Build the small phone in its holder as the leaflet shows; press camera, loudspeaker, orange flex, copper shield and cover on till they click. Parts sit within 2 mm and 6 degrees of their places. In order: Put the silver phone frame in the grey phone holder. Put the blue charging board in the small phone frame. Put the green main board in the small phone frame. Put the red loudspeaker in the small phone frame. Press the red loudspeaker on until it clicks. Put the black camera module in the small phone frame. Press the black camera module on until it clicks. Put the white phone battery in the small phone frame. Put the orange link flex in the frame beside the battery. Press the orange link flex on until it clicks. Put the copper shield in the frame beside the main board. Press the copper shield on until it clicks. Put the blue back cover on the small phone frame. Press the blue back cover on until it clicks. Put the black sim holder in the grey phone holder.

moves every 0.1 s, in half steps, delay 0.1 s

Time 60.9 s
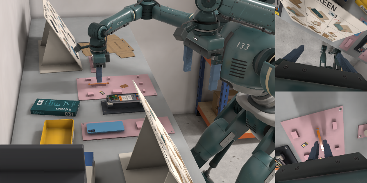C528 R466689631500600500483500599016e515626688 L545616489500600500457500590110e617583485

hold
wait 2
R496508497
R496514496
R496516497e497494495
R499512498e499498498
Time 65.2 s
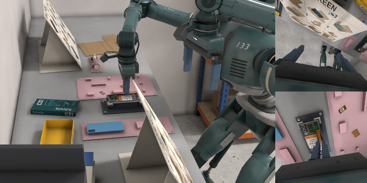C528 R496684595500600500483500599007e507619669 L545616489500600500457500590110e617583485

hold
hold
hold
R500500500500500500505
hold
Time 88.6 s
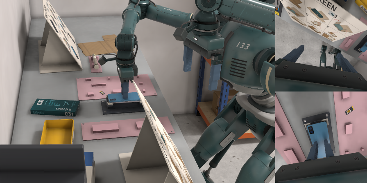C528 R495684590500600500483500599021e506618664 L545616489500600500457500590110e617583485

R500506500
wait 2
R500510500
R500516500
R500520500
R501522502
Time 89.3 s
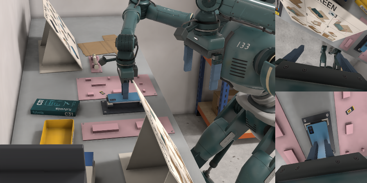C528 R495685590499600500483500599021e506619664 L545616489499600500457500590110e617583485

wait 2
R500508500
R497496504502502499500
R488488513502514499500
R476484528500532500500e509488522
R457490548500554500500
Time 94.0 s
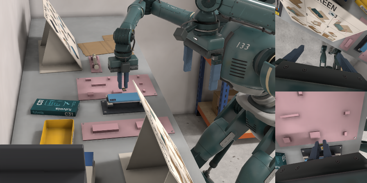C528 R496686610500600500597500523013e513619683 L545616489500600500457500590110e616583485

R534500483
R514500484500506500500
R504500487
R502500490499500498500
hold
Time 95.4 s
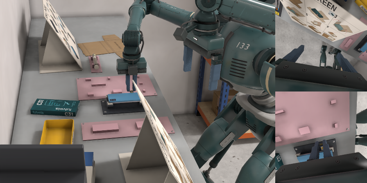C528 R500686606500600500599500517013e512618680 L545616489500600500457500590110e617583485

R501500493
hold
hold
hold
R502500495
R501500488
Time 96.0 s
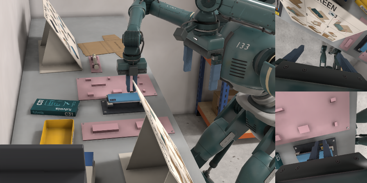C528 R500686605500600500599500517013e511618678 L545616489500600500457500590110e617583485

R501500488
R501500493
hold
hold
hold
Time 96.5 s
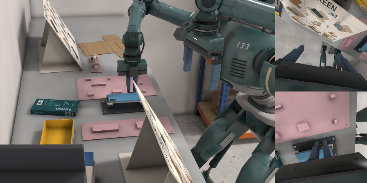C528 R501686603500600500599500517013e511617677 L545616489500600500457500590110e617583485

R500500500501500502505
hold
hold
hold
R500500504
R498500514
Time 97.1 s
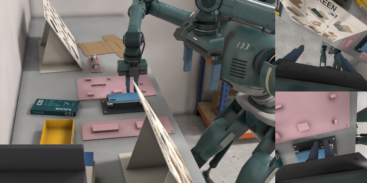C528 R501686603499600500599500517018e511617677 L545616489500600500457500590110e617583485

R493502517
R485504510
R482504500
R486502494
R492500488
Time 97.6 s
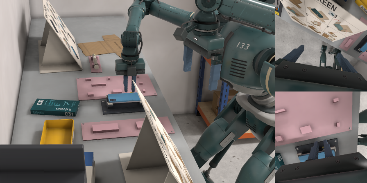C528 R498687605499600500599501517018e511618678 L545616489500600500457500590110e617583485

R498500483
R503502479
R504502480e494488479
R503500487e496490484
R501498493
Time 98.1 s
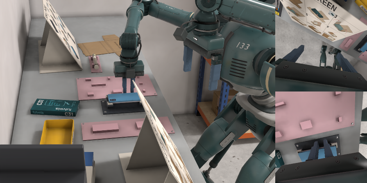C528 R498687601500600500599500517018e509616673 L545616489500600500457500590110e617583485

R500500496
hold
R501500502
R499500507
R498500510
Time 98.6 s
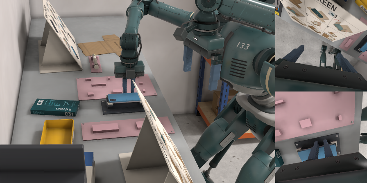C528 R498687601500600500599500517018e509617674 L545616489500600500457500590110e617583485

hold
hold
hold
R500482504500500500540
R502460508500500500540
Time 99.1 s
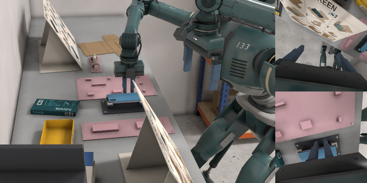C528 R498686602500600500599500517019e510616675 L545616489500600500457500590110e617583485

R510434515500500500540
R519418524499500498540
R528410533499500498540
R537412538502500499540
R537428533502500499540e527478531
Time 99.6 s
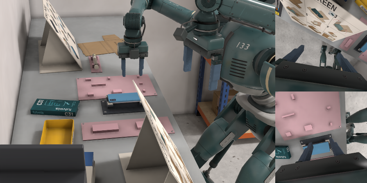C528 R503665609500600500599500517064e516611683 L545616489500600500457500590110e616583485

R530448523500500500540
R518474513500500500536
hold
R500500500
hold
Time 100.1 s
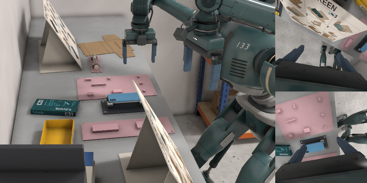C528 R507658612499600500599501517109e519609687 L545616489500600500457500590110e617583485

hold
hold
hold
hold
hold
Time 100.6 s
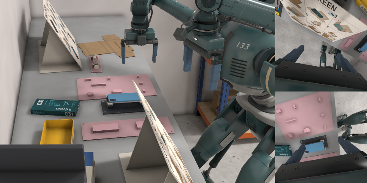C528 R507658612500600500599500517109e519609687 L545616489500600500457500590110e617583485

hold
hold
hold
hold
hold
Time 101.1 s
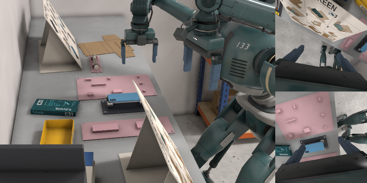C528 R507658612500600500599500517109e519609687 L545616489500600500457500590110e617583485

done
